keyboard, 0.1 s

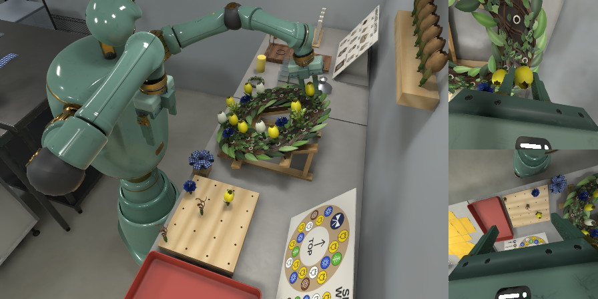R -168 539 569, 0 100 0, 34 0 94, 110. L 303 673 886, 32 94 -11, 89 -34 -31, 33. Base. Camera 971, -1 75 67, 100 1 0

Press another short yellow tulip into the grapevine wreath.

L> f2 x6
